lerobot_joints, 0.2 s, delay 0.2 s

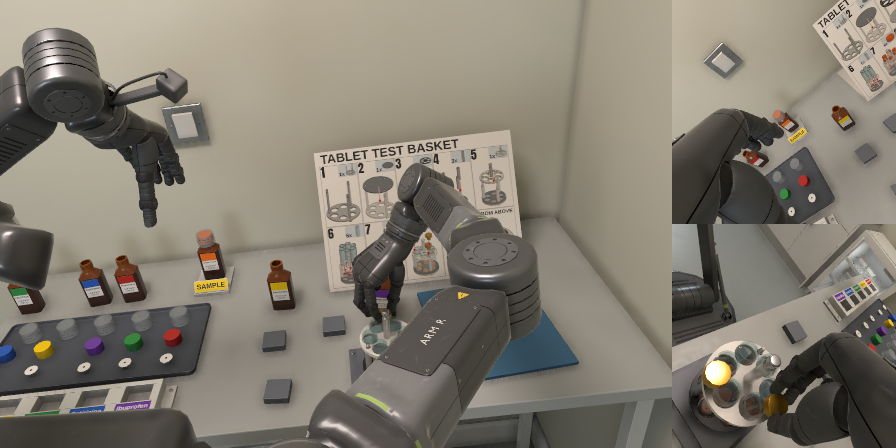R joints 93 40 -99 53 131 -95 -107, 518 -295 109, 0 0 -100, -49 87 0, 15, tips 11 30 126, 22 61 127, 4 60 127, -10 40 66, -22 39 60. L joints 112 11 -64 92 73 -113 74, 437 -12 407, 0 0 -100, -100 0 0, 96, tips 15 12 123, 21 -106 124, 4 -106 125, -13 -107 122, -28 -104 102. Torso joints 304. Base. Camera -198 -300 721, 85 8 -51, 2 -99 -11
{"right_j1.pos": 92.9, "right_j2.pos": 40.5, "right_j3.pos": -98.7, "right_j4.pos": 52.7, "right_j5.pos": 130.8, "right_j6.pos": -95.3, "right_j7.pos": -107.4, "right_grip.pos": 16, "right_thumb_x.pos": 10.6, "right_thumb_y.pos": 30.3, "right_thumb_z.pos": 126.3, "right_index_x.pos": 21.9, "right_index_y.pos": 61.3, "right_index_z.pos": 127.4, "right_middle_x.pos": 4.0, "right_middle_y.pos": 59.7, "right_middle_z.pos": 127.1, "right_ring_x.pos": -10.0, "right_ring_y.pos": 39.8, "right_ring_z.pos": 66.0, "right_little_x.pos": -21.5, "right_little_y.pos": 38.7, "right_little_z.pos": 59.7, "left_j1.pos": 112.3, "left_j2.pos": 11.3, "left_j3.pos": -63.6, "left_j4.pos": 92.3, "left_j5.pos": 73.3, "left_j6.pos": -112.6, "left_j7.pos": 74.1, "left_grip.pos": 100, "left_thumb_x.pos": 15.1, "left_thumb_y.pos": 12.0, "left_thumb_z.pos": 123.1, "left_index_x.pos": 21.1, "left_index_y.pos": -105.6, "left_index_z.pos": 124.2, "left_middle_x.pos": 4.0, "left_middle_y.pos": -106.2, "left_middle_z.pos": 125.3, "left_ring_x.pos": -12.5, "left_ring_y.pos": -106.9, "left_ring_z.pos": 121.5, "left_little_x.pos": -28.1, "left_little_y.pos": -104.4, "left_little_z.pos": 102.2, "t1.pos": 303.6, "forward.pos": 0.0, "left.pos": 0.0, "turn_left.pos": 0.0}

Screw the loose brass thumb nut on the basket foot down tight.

{"right_j1.pos": 92.5, "right_j2.pos": 45.2, "right_j3.pos": -97.5, "right_j4.pos": 59.0, "right_j5.pos": 131.1, "right_j6.pos": -87.0, "right_j7.pos": -95.7, "right_grip.pos": 1, "right_thumb_x.pos": 15.3, "right_thumb_y.pos": 55.4, "right_thumb_z.pos": 118.8, "right_index_x.pos": 20.5, "right_index_y.pos": 50.8, "right_index_z.pos": 124.3, "right_middle_x.pos": 4.8, "right_middle_y.pos": 44.9, "right_middle_z.pos": 120.3, "right_ring_x.pos": -10.0, "right_ring_y.pos": 40.0, "right_ring_z.pos": 65.6, "right_little_x.pos": -21.0, "right_little_y.pos": 38.8, "right_little_z.pos": 59.5, "left_j1.pos": 112.2, "left_j2.pos": 11.3, "left_j3.pos": -63.7, "left_j4.pos": 92.1, "left_j5.pos": 73.2, "left_j6.pos": -112.5, "left_j7.pos": 73.9, "left_grip.pos": 100, "left_thumb_x.pos": 15.1, "left_thumb_y.pos": 12.0, "left_thumb_z.pos": 123.1, "left_index_x.pos": 21.1, "left_index_y.pos": -105.6, "left_index_z.pos": 124.2, "left_middle_x.pos": 4.0, "left_middle_y.pos": -106.2, "left_middle_z.pos": 125.3, "left_ring_x.pos": -12.5, "left_ring_y.pos": -106.9, "left_ring_z.pos": 121.5, "left_little_x.pos": -28.1, "left_little_y.pos": -104.4, "left_little_z.pos": 102.2, "t1.pos": 303.6, "forward.pos": 0.0, "left.pos": 0.2, "turn_left.pos": 0.0}
